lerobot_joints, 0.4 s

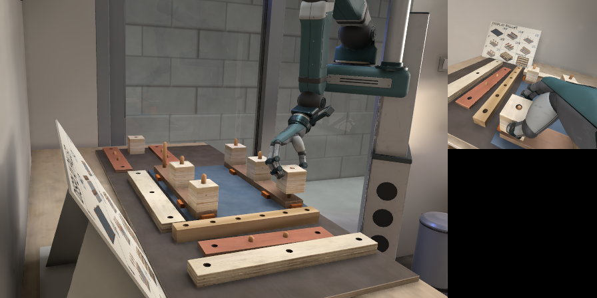R joints -75 58 129 -53 44, 149 457 109, -33 38 -86, 75 66 1, 50, tips 15 13 124, 23 78 125, 7 78 126. Torso joints 805. Base. Camera -51 1488 414, 34 -91 -24, -93 -36 5
{"j1.pos": -74.7, "j2.pos": 57.7, "j3.pos": 128.8, "j4.pos": -53.1, "j5.pos": 43.7, "grip.pos": 52, "thumb_x.pos": 15.4, "thumb_y.pos": 13.4, "thumb_z.pos": 124.4, "index_x.pos": 23.5, "index_y.pos": 78.3, "index_z.pos": 125.5, "middle_x.pos": 6.6, "middle_y.pos": 78.5, "middle_z.pos": 125.8, "t1.pos": 804.6, "forward.pos": 0.0, "left.pos": 0.0, "turn_left.pos": 0.0}

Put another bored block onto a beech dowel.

{"j1.pos": -74.9, "j2.pos": 60.1, "j3.pos": 126.0, "j4.pos": -50.8, "j5.pos": 39.0, "grip.pos": 37, "thumb_x.pos": 14.4, "thumb_y.pos": 28.4, "thumb_z.pos": 122.4, "index_x.pos": 22.7, "index_y.pos": 70.0, "index_z.pos": 124.6, "middle_x.pos": 5.6, "middle_y.pos": 70.5, "middle_z.pos": 122.8, "t1.pos": 804.7, "forward.pos": 0.0, "left.pos": 0.0, "turn_left.pos": 0.0}
